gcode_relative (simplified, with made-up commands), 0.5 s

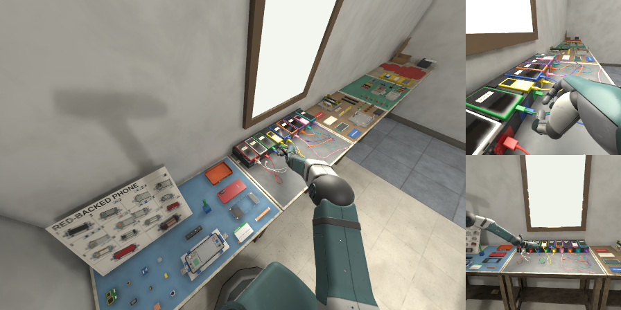R 627 562 84, 1 69 -73, 100 1 2, 6, tips 17 31 105, 18 61 106, 6 44 73. Base. Head 52 50. Camera -13 233 825, 40 51 -77, 79 -62 0

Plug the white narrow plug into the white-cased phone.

G91 G1 X-14.2 Y-39.3 Z6.5 A-17.2 B0.3 C10.7 S9.5
M100 (thumb) 0.0 -0.9 0.7
M100 (index) -0.8 1.1 0.7
